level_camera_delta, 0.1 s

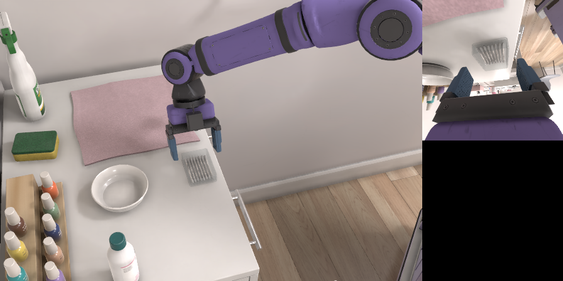R -30 783 727, 12 89 -44, 96 0 27, 86. Camera 838, 0 72 69, 100 -1 0

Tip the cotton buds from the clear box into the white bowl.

R501519500500500500500
